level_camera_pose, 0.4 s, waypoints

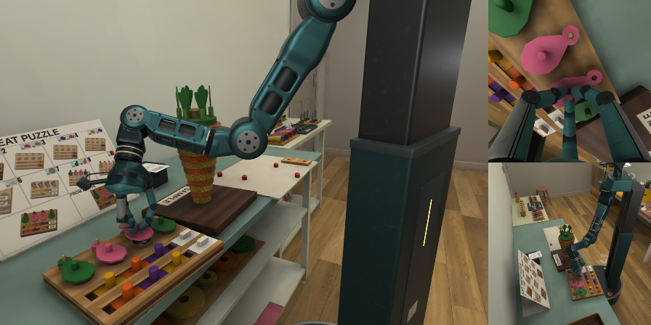R -267 349 637, 0 100 0, 15 0 99, 8, tips 0 -13 152, 10 6 152, -11 6 152. Base. Camera 1185, -1 30 95, 100 3 0
R433587409500600500515500599008t500500500i500500500m500500500 B500500500

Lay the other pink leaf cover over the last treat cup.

R433588409500600500515500599000t500509496i490493494m510491494 B500500501
